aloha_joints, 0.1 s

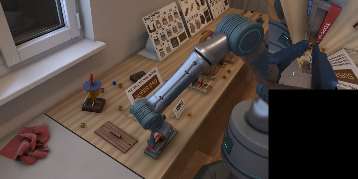R joints -30 39 96 -20 75 157, 478 160 47, -23 -51 -83, 89 -45 3, 15. Torso joints 34. Base. Camera 472 855 785, 15 -79 -60, -98 -18 -1
[-0.517, 0.679, 1.678, -0.350, 1.302, 2.746, 0.17, 0.034, 0.000, 0.000, 0.000]

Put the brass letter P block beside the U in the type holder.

[-0.519, 0.683, 1.680, -0.350, 1.296, 2.749, 0.00, 0.034, 0.000, 0.000, 0.000]
